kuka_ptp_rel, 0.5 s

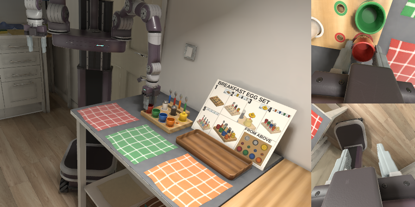R joints 8 -1 29 122 1 30 -8, 327 -222 1116, 0 1 -100, 0 -100 -1, 55. L joints 32 53 31 87 -1 9 7, 371 382 865, -1 0 -100, 61 -79 0, 43. Torso joints 850. Base. Camera 1655 275 1474, -90 10 -42, 6 99 11

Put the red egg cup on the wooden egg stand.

R: PTP_REL {A1 -0.05, A2 0.12, A3 -0.02, A4 -0.13, A5 -0.02, A6 0.06, A7 0.08}
L: PTP_REL {A1 0.01, A2 1.05, A3 0.02, A4 -0.82, A5 -0.19, A6 -0.22, A7 0.18}
L: GRIP(33.0)
